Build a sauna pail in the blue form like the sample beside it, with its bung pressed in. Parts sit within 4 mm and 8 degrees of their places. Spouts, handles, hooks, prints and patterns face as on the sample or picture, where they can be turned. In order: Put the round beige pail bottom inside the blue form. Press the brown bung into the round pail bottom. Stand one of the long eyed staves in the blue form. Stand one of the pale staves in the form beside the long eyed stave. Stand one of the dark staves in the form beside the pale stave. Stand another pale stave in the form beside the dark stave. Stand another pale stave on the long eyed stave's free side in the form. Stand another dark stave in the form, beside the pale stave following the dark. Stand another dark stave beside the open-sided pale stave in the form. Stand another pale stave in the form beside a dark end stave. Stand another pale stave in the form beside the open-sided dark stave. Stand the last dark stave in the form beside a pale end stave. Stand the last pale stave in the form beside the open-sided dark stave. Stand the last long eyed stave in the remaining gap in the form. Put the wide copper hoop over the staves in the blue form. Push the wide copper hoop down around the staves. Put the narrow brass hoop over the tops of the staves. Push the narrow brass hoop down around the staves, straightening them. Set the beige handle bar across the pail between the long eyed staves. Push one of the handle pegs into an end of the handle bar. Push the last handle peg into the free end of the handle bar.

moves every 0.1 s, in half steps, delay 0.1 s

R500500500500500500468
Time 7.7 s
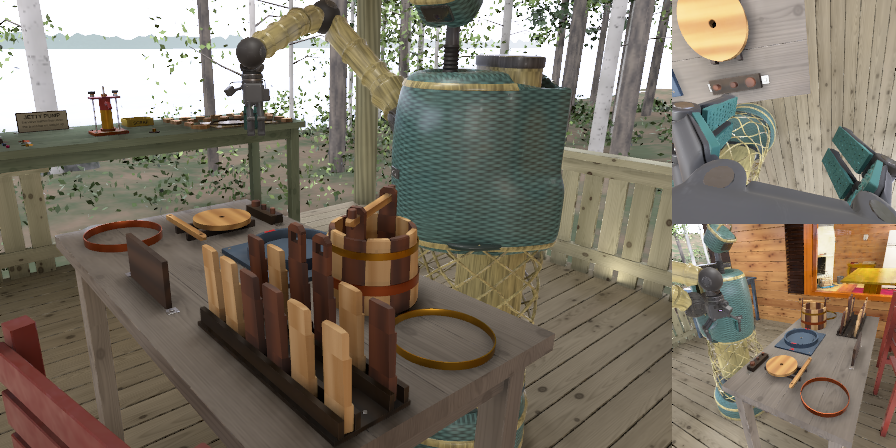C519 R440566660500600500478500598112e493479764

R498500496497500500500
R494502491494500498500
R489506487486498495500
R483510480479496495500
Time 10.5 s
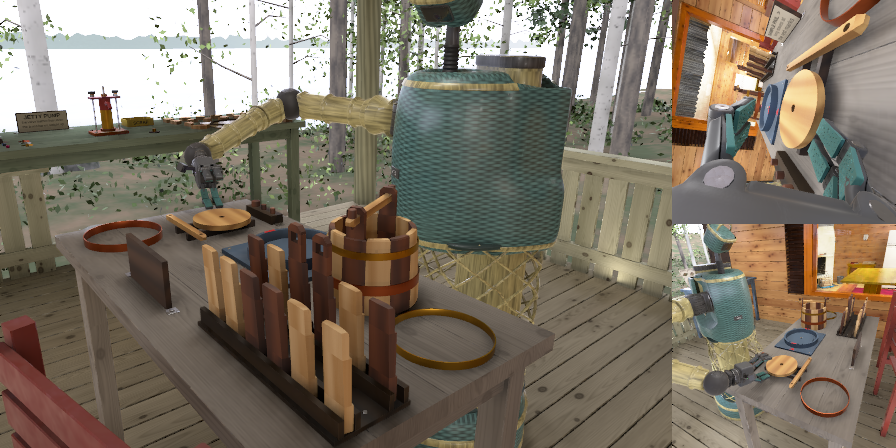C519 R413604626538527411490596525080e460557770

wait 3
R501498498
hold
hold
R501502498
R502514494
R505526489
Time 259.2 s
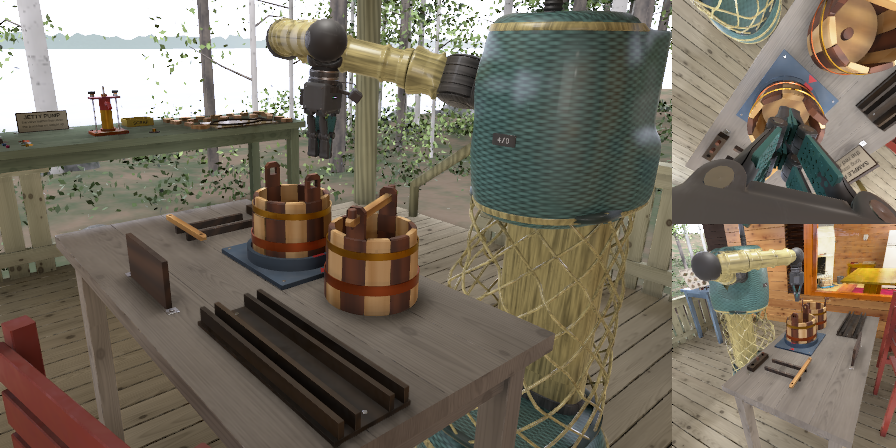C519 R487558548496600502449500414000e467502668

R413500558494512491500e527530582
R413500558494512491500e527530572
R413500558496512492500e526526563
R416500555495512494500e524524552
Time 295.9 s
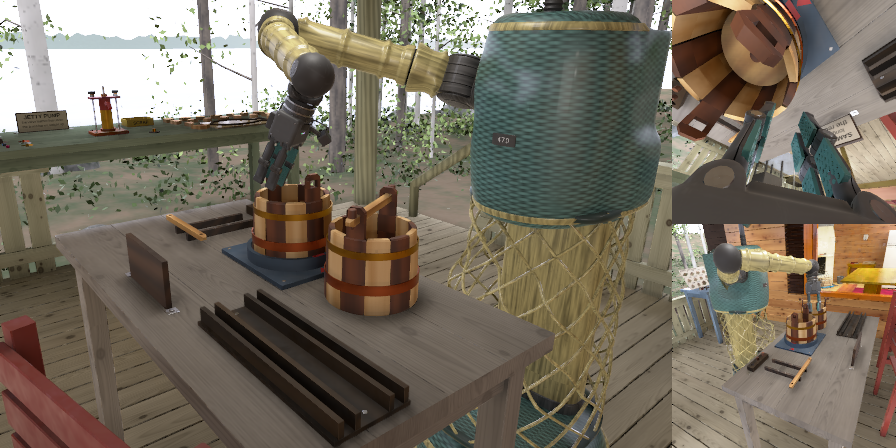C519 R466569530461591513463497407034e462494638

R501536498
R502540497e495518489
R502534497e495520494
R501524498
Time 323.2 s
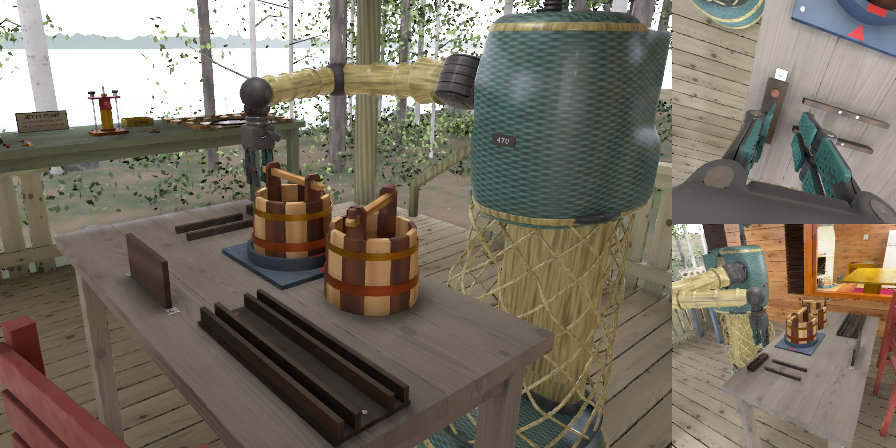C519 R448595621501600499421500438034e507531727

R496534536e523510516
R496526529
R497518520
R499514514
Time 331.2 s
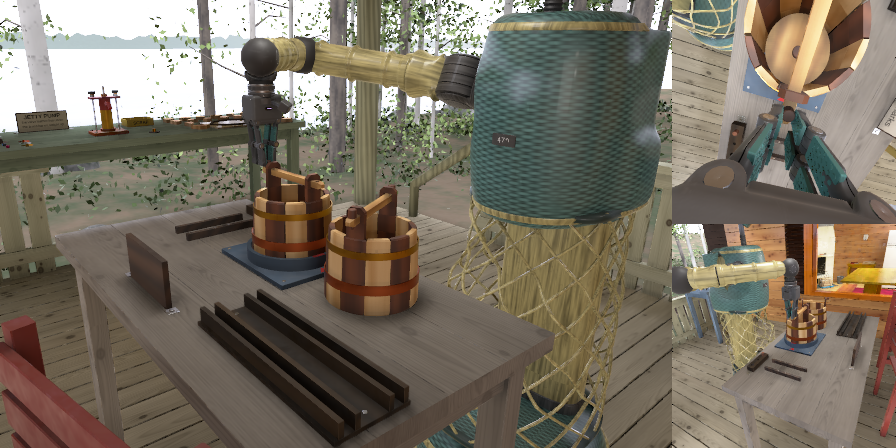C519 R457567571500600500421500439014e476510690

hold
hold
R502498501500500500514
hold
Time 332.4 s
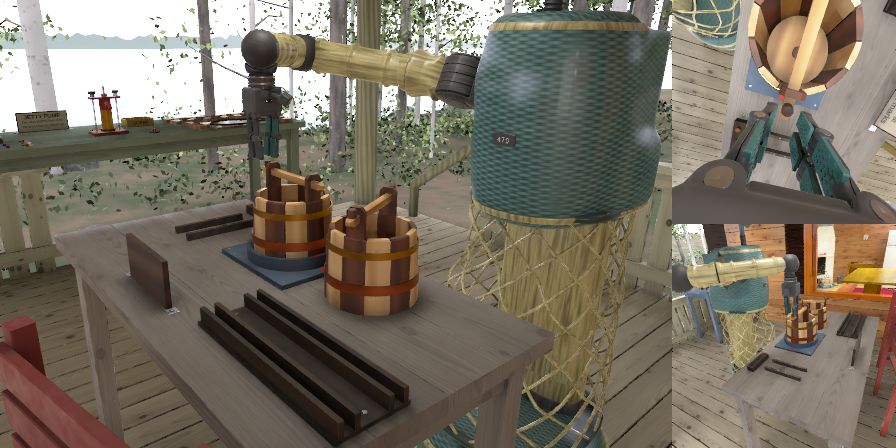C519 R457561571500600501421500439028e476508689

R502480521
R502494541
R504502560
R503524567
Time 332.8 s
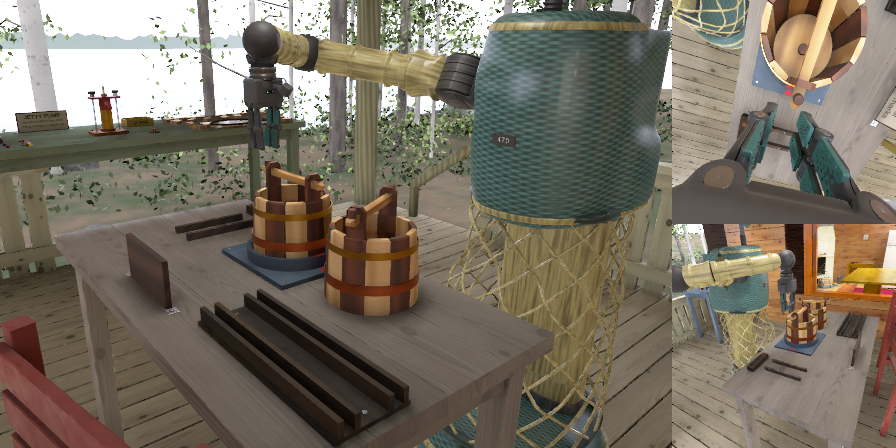C519 R458558579500600500421500439028e480510697

R503550567
R504570562
R502580558
R502586558
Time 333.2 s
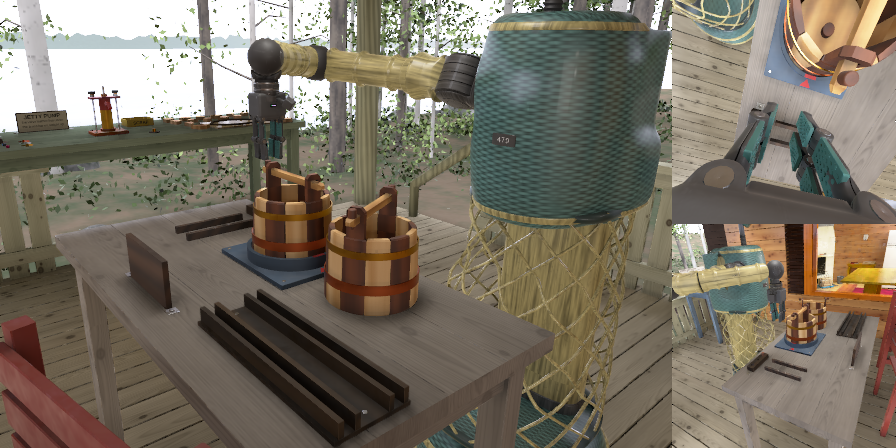C519 R458572593500600501421500438028e488519709

R502586558
R504582555
R504572550
R503562544
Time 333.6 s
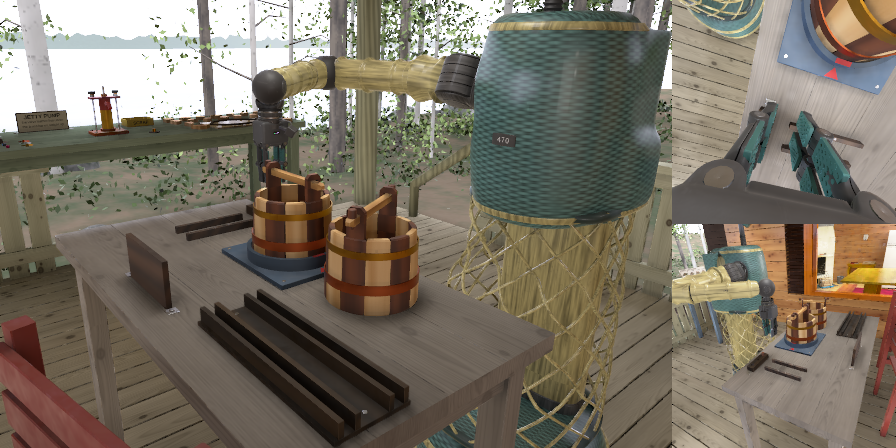C519 R459590605500600501421500438028e497526718

R503556537
R502546531
R502538524500500500500
R501526518
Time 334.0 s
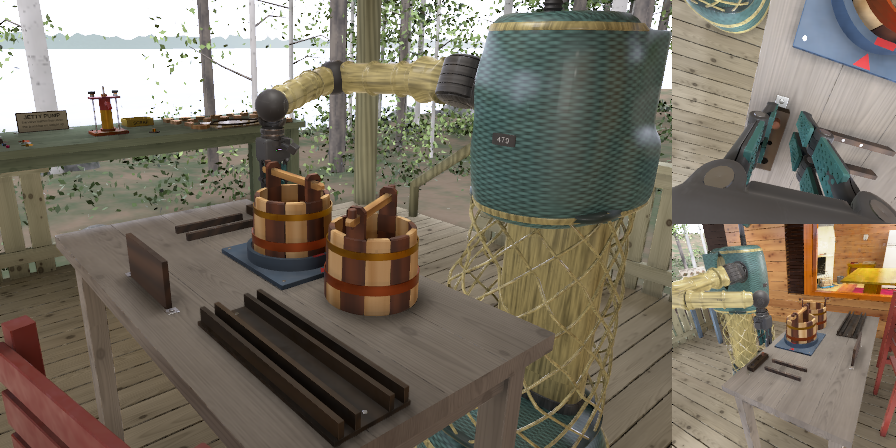C519 R459601612500600501421500438028e502530723

R501518513
R500510507
hold
hold
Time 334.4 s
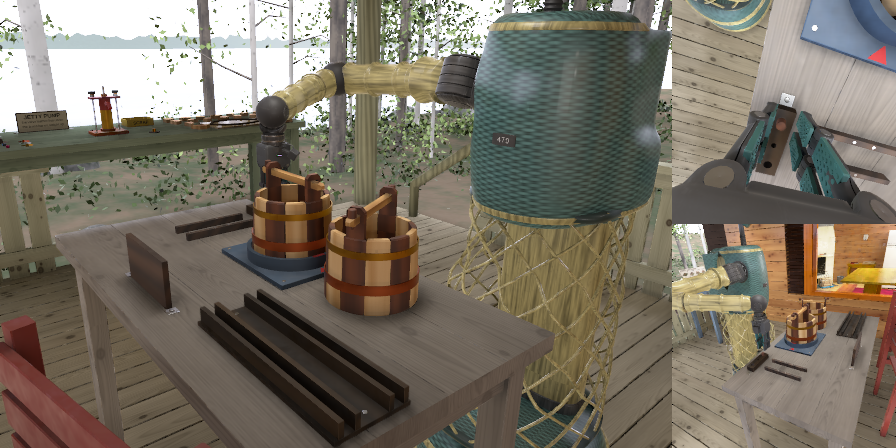C519 R459603614500600500421500438028e504530724

R503500500
R503510500
R501520498
R501528496
R502532497
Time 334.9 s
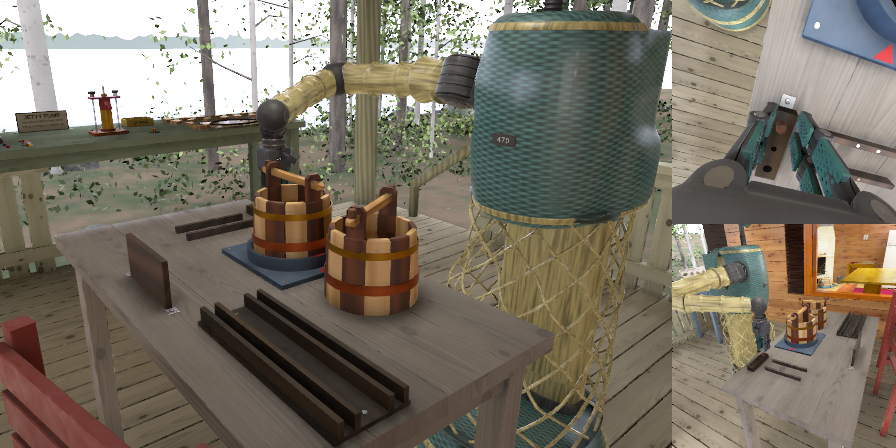C519 R459607614500600500421500439028e503530724

R502528497
R501520498
R501510498
hold
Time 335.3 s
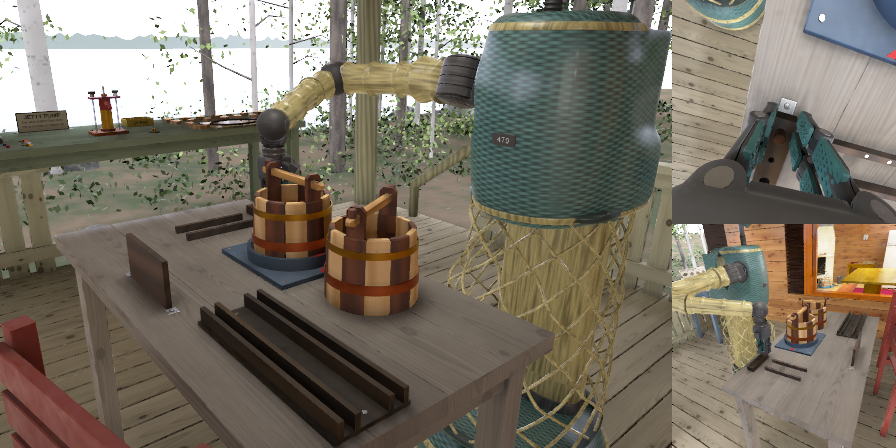C519 R459612613500600501421500439028e502530723

hold
hold
R501498498500500500480
hold
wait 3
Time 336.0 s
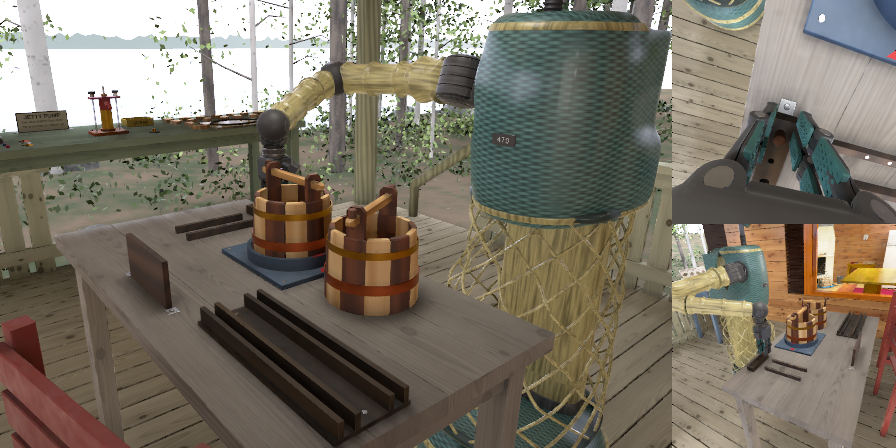C519 R459612613500600500421500438028e502530723

hold
hold
hold
R500492500
R500476500
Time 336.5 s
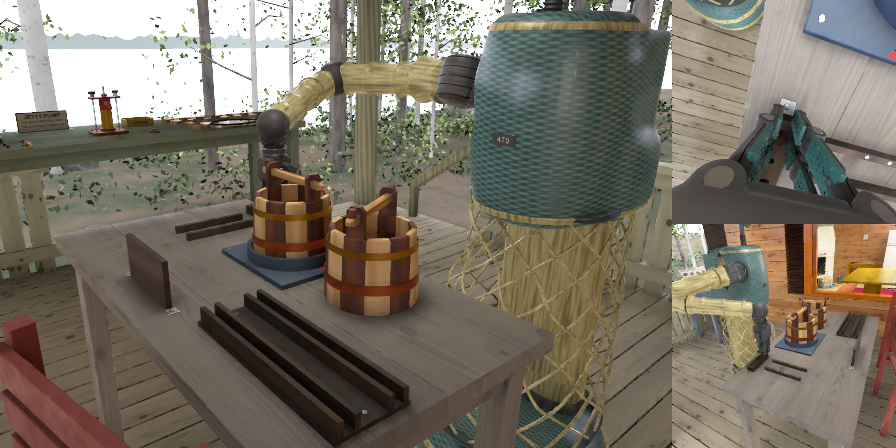C519 R459612613500600500421500438014e502530723

R504458495
R505444489
R510434475500500500500
R516426457
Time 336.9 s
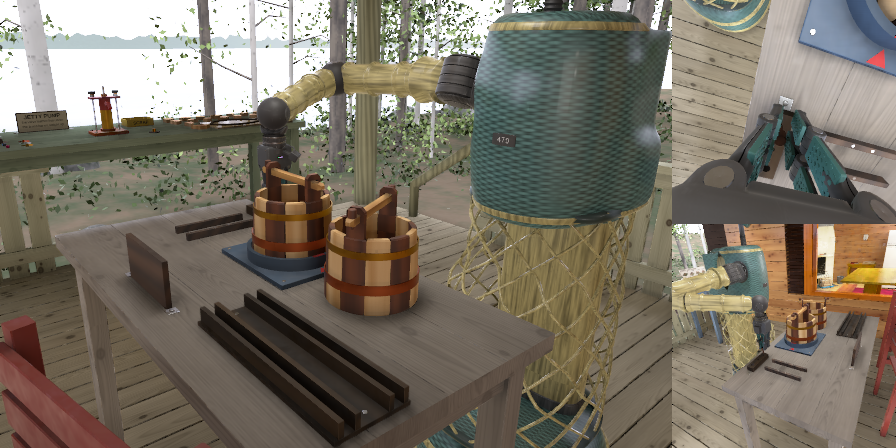C519 R460602612500600500421500439014e503530723

R521420444
R526416437
R527414436
R527412436
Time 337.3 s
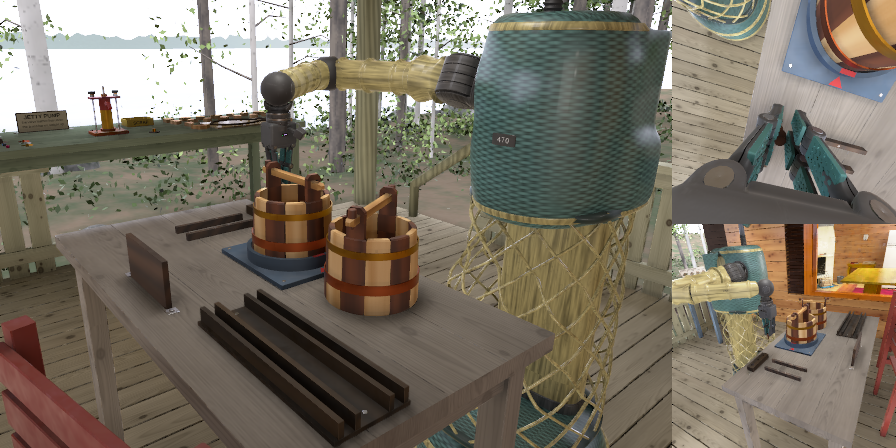C519 R465583598499600500421500439014e494523715

R524414436e454466447
R524414436
R525416434
R525416434
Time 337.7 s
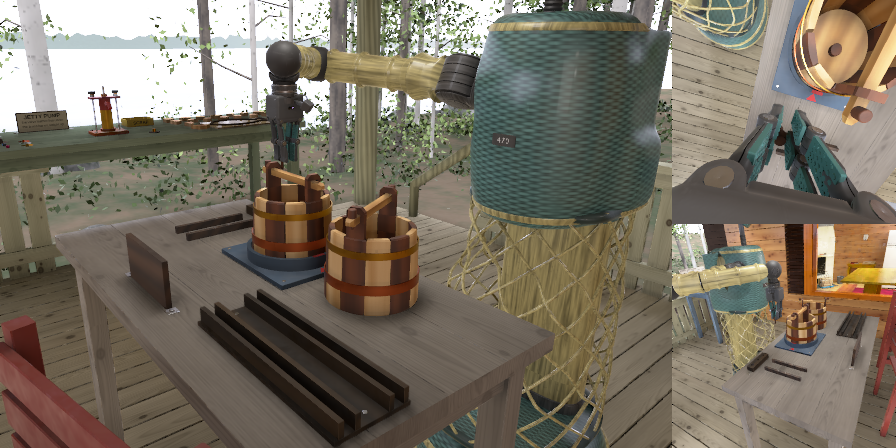C519 R470564585500600500421500439014e485515704

R529434430
R532460419
R534480409e455460415
R537494401
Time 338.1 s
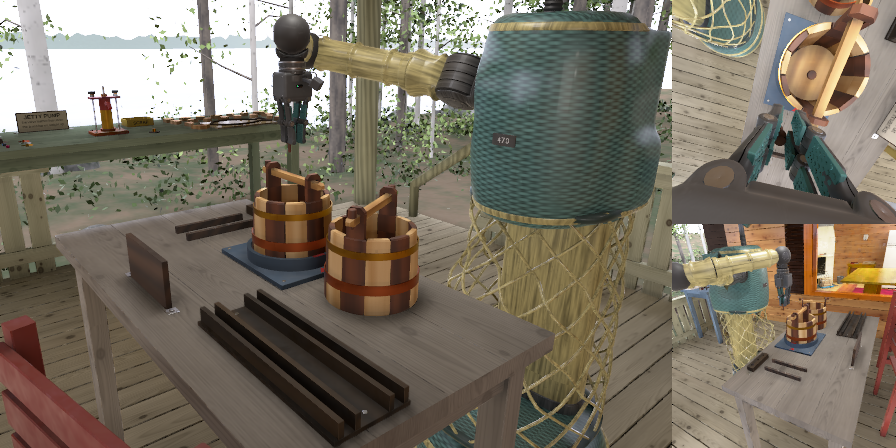C519 R476554570500600501421500439014e478507692

R540500398
R541500396
R542498395e467466392
R541500396e471474390
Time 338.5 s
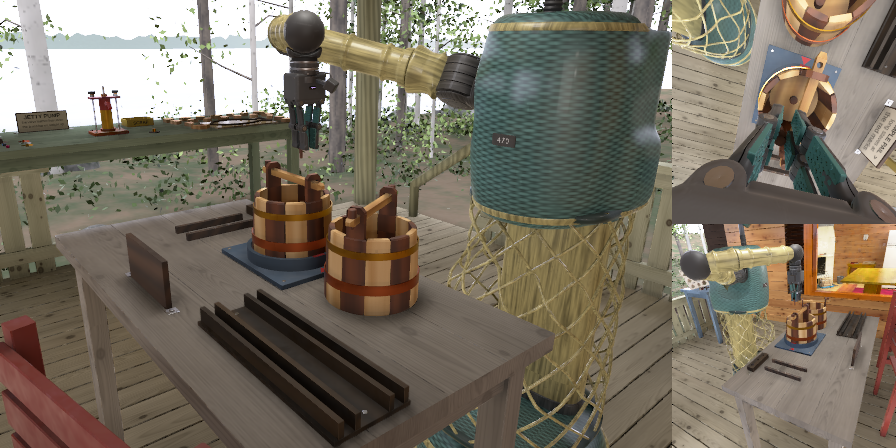C519 R485554546500600501421501439014e467496664

R537502405e480476399
R532502419e486480413
R524504440e491488437
R514512463e494498461
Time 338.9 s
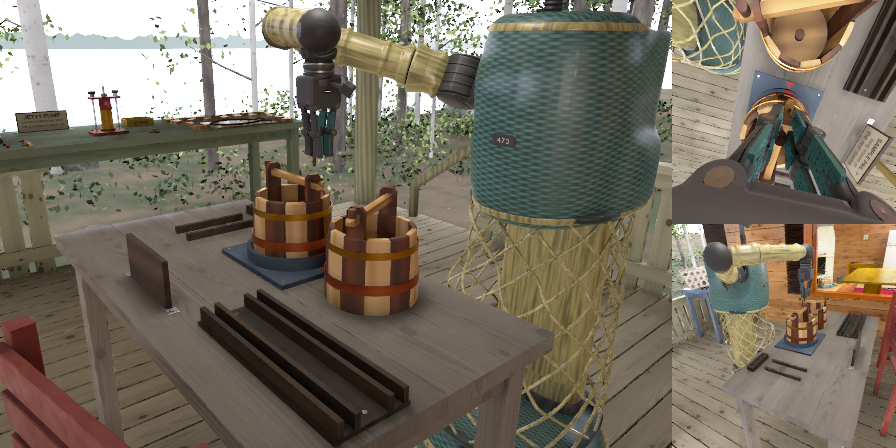C519 R492554528500600501421501439014e464491644

R506522482
R502530494
R500526500
hold
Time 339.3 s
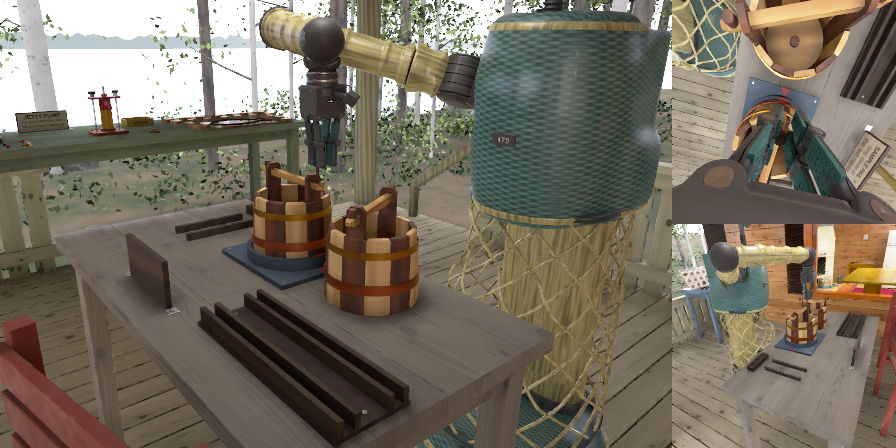C519 R493559526500600501421500439014e463492642

hold
R501498498
hold
R501502498
R503506500
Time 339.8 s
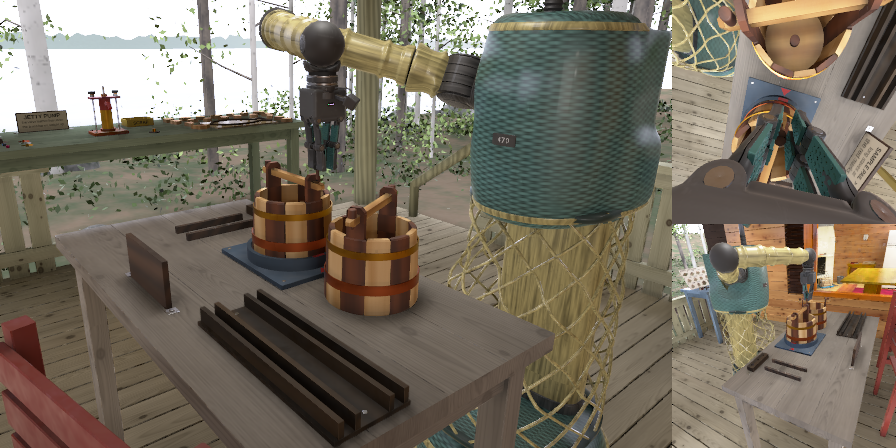C519 R493560526500600500421500439014e463493642

R503508500
R500508500
R500512500
R500516500
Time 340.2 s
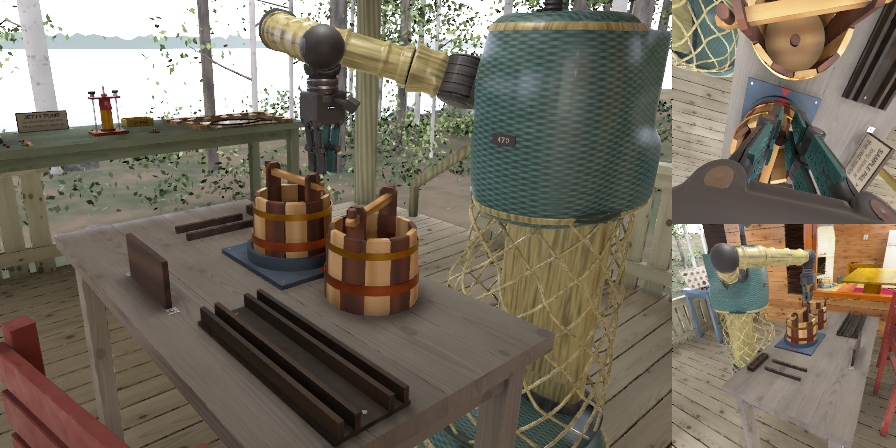C519 R493562526500600500421500439014e463493641

R501518498
R503524500e497514498
R502532501e496520499
R500536500e496520499
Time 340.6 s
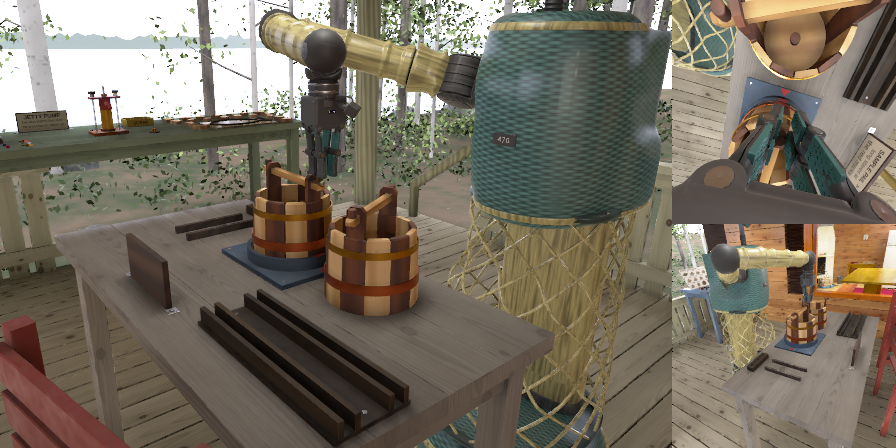C519 R493564526499600501421499439014e462494641

R500538500e496522499
R500540500
R499536502
R499530502
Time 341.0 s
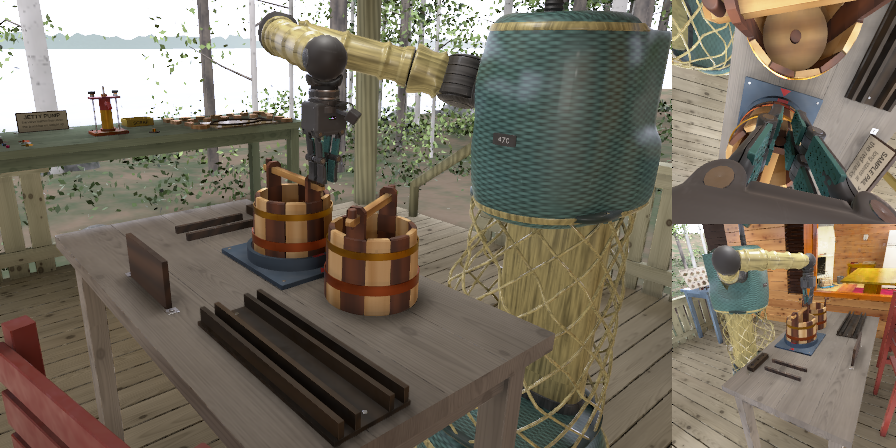C519 R493567526498600501421499439014e462496640

R499522502
R500512500
R500506500
R498504499
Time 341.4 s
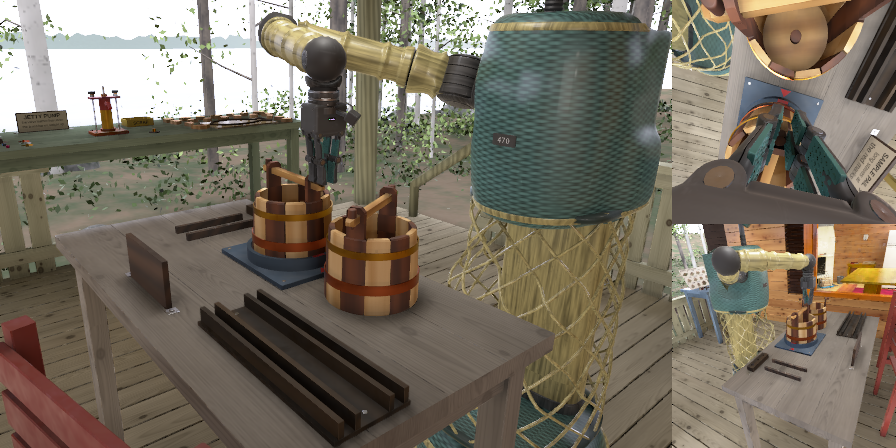C519 R493567526499600501421500439014e462496641

R498502499
hold
hold
R500510500
R500518500
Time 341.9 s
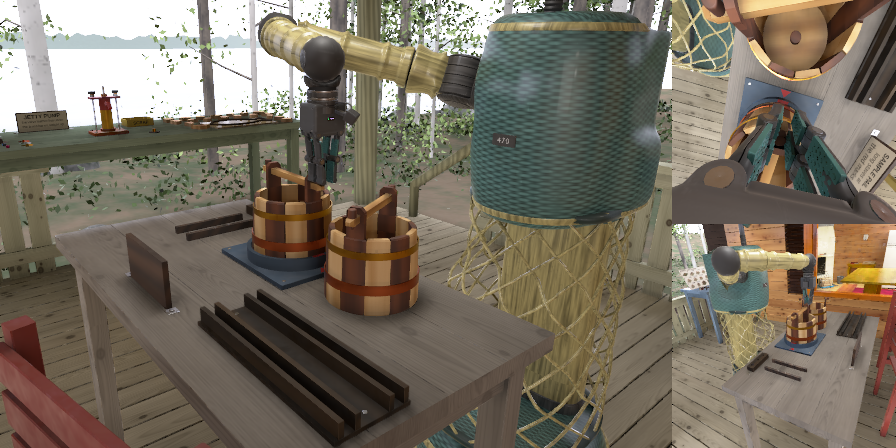C519 R493567525500600500421500439014e462496641

R501524498
R498530499
R498532499
R500528500
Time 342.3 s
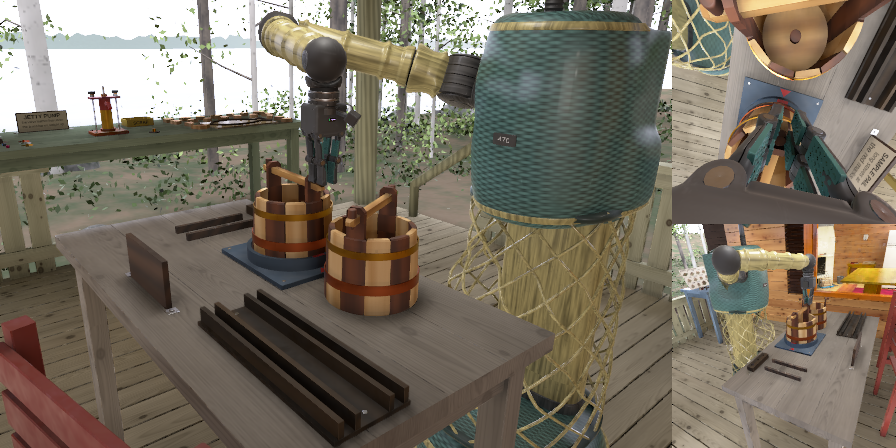C519 R493567525498600501421499439014e462495640

R499518502
R499508502
R499502502e499512504
R499498502e499508504
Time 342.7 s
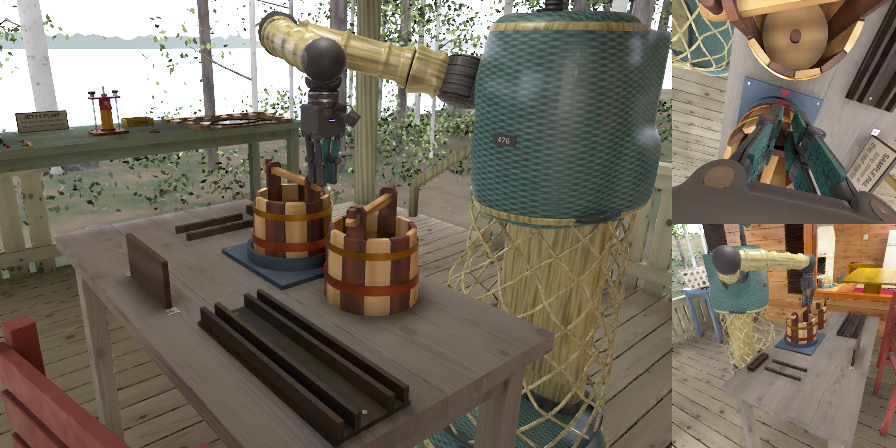C519 R493567525499600501421500439014e462495640

hold
hold
hold
hold
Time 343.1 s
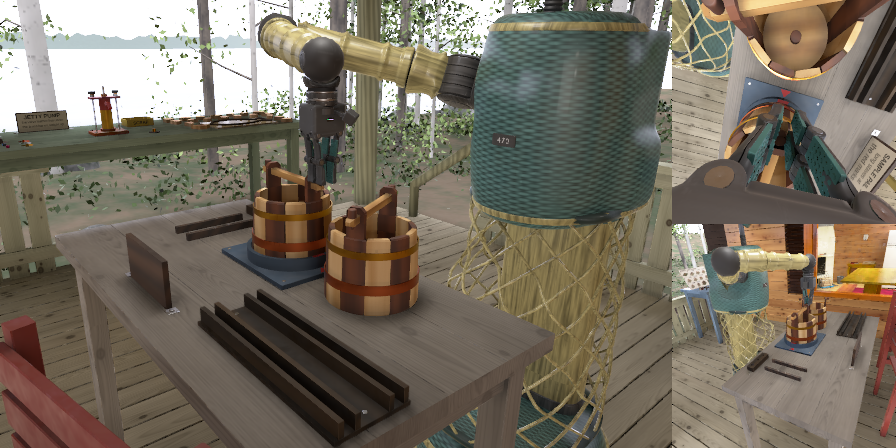C519 R493567526500600500421500439014e462496641

R501500498502500501526
hold
R501498498500500500500
R500500500
hold
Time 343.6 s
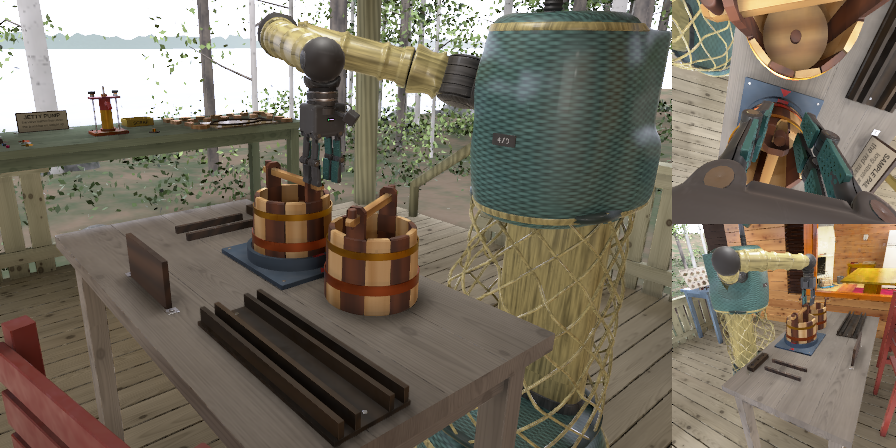C519 R493567525500600501421500439040e462496641

hold
R501490498
R503476500
R502456504
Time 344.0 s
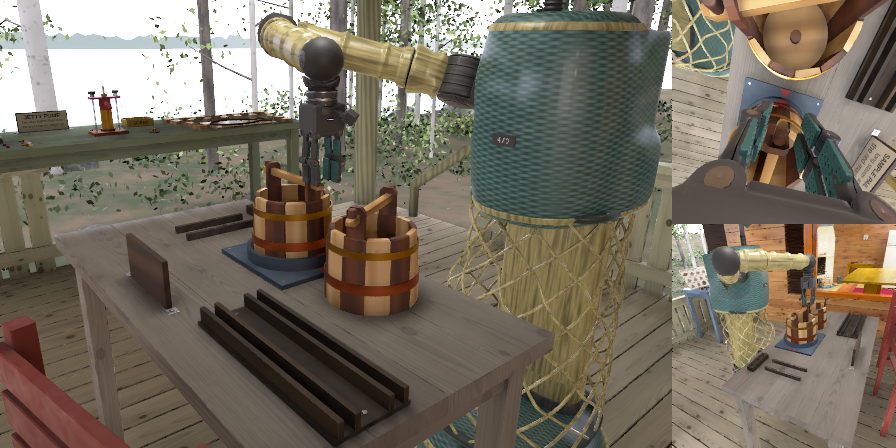C519 R493566526500600501421500439040e462495641

R501436508e508478513
R503430527e509482531
R507442555e513488557
R510458581e517498582
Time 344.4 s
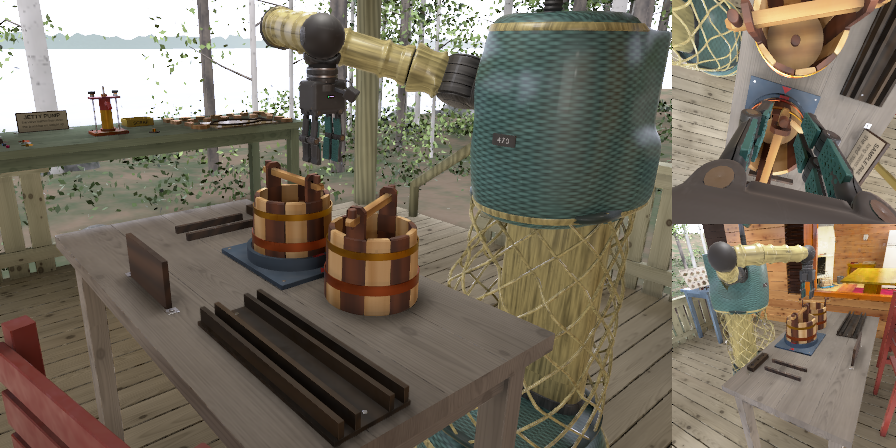C519 R493553530500600500421500439040e465491648

R510466599e521510600
R511472607e526518613
R512474610e532524612
R512476605e534528609
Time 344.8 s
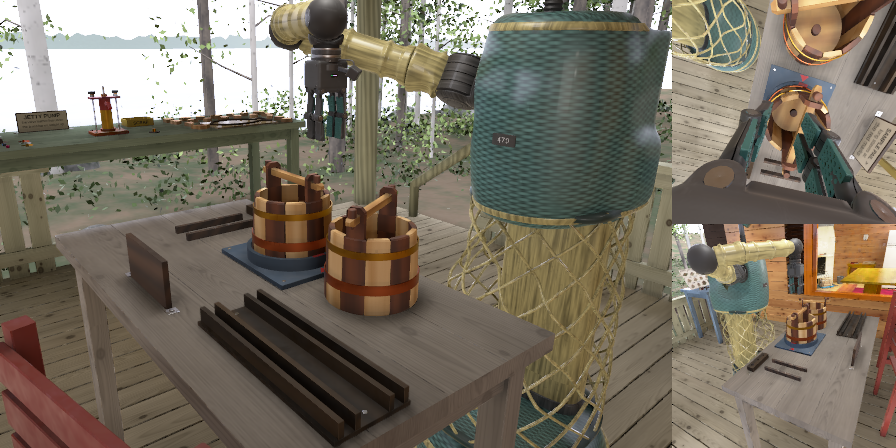C519 R495546551500600500421499439040e470494671

R509478596e535530595
R508482577
R506488554
R505492531
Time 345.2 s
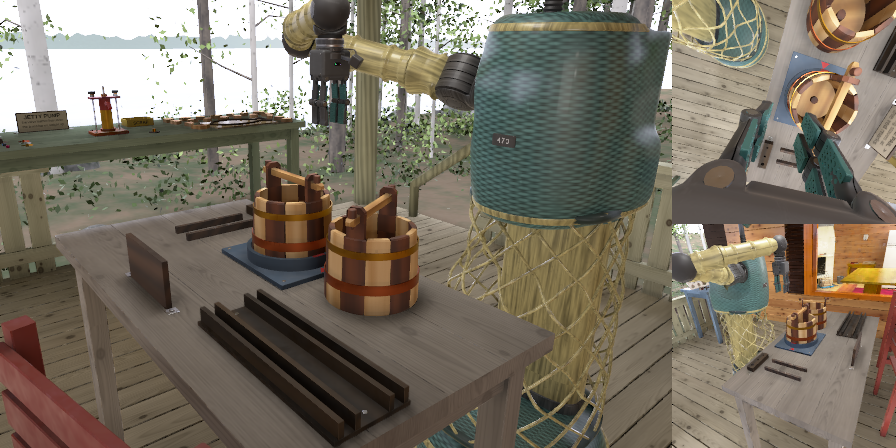C519 R497542568500600500421500439040e476499686

hold
R502500501500500500500
hold
hold
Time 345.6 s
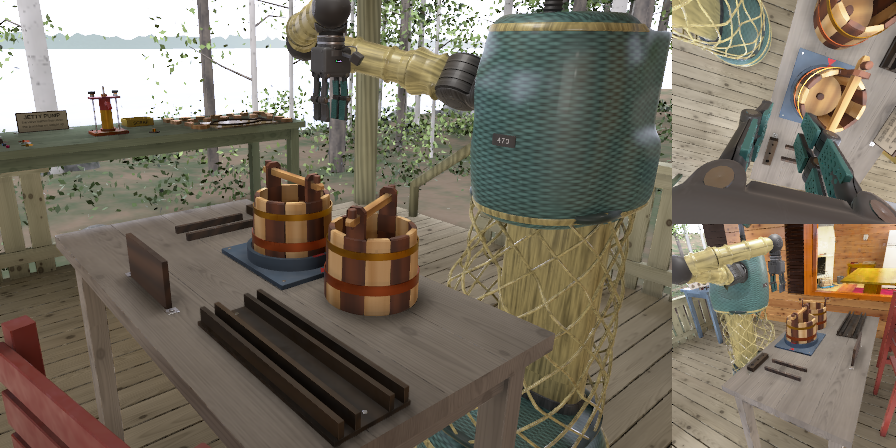C519 R497541572500600500421500439040e478501690

hold
hold
hold
hold
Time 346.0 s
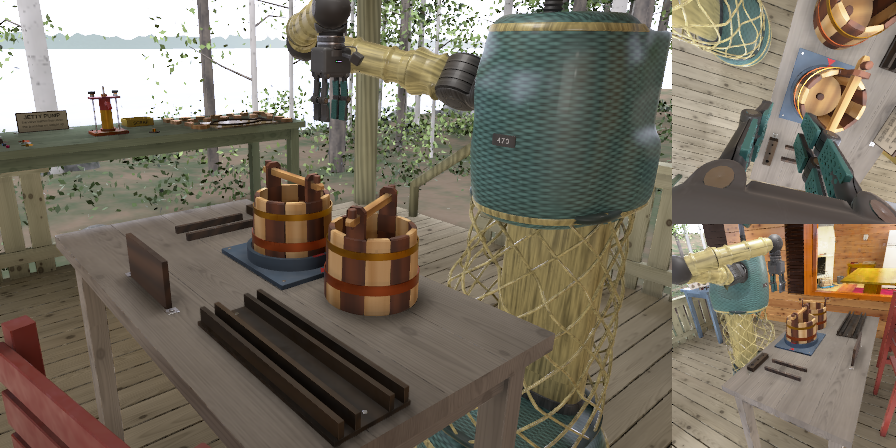C519 R497541572500600500421500439040e478501690

hold
hold
hold
hold
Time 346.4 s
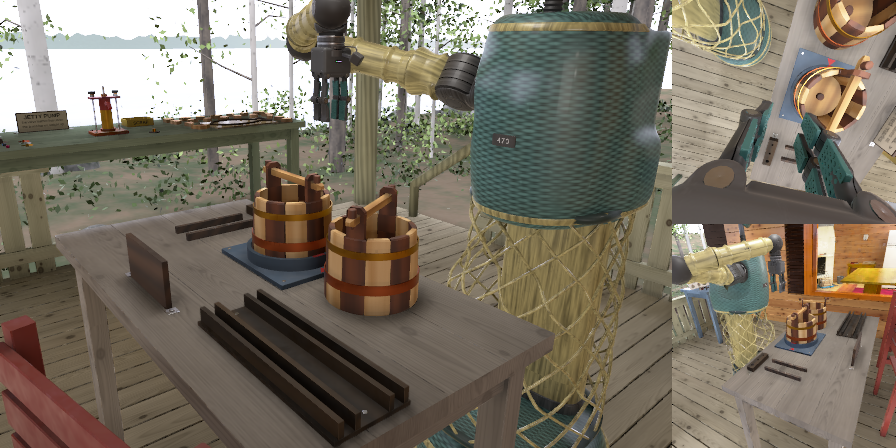C519 R497541572500600500421500439040e478501690

done
